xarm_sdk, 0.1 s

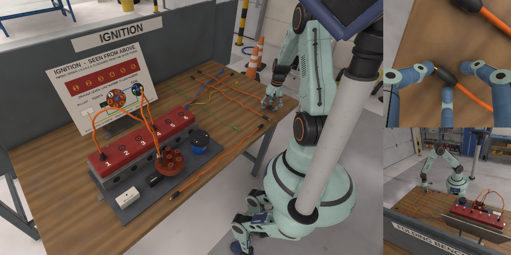R 219 -377 858, -4 0 -100, 98 -18 -4, 43, tips 0 -30 147, 25 15 147, -25 15 147. Base. Camera 4 670 1621, 43 -58 -69, -80 -60 1
arm.set_servo_cartesian([218.7, -377.2, 858.4, -177.5, 0.4, 79.4])
arm.set_gripper_position(257)
arm.move_thumb(0.0, -29.8, 146.6)
arm.move_index(25.2, 15.0, 146.7)
arm.move_middle(-25.1, 14.9, 146.9)
base.move(0.0, 0.0, 0.0)

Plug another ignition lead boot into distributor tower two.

arm.set_servo_cartesian([219.1, -377.1, 857.3, -177.7, 0.3, 79.4])
arm.set_gripper_position(237)
arm.move_thumb(0.0, -29.2, 146.2)
arm.move_index(22.2, 13.0, 147.7)
arm.move_middle(-22.1, 12.9, 147.9)
base.move(0.0, 0.1, 0.0)
